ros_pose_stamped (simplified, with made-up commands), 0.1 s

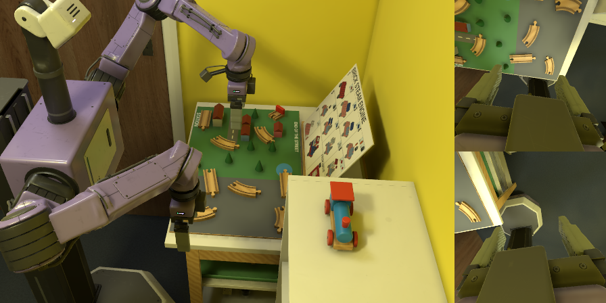R 383 -182 992, 0 0 -100, 0 -100 0, 94. L 467 194 1056, 0 0 -100, 0 -100 0, 94. Base. Camera 562 -923 1882, -9 75 -65, 99 11 -1
right_pose: {position: {x: 0.3827, y: -0.1822, z: 0.9921}, orientation: {x: 1.000, y: 0.001, z: 0.000, w: 0.000}}
right_gripper: {position: 0.0940}
left_pose: {position: {x: 0.4666, y: 0.1943, z: 1.0558}, orientation: {x: -1.000, y: 0.001, z: -0.001, w: 0.000}}
left_gripper: {position: 0.0940}
base: {forward: 0.0000, left: 0.0000, turn_left: 0.000}

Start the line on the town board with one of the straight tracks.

right_pose: {position: {x: 0.3827, y: -0.1823, z: 0.9921}, orientation: {x: 1.000, y: 0.001, z: 0.000, w: 0.000}}
left_pose: {position: {x: 0.4605, y: 0.1966, z: 1.0407}, orientation: {x: -1.000, y: 0.027, z: 0.000, w: 0.000}}
